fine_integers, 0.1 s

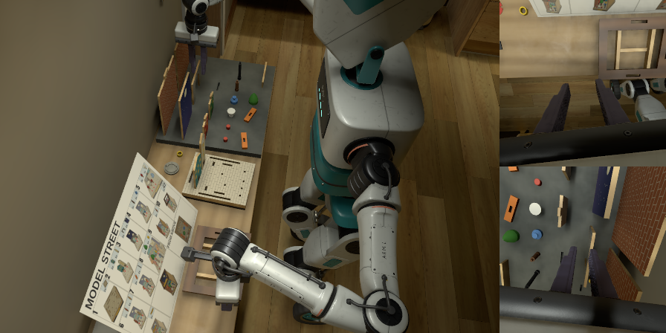R 496 -329 142, 0 0 -100, 99 -13 0, 22. L 360 440 158, 0 0 -100, 0 -100 0, 45. Base. Camera 360 806 1207, -3 -57 -82, -100 -3 6
49590,-32852,14171,-23529,-20725,7,2181,35956,44040,15771,-31392,54,-39,4500,0,0,0

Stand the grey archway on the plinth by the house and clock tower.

50732,-35391,13224,-23529,-20839,9,2181,35955,44026,15771,-31389,49,-38,4500,-2,-2,-1
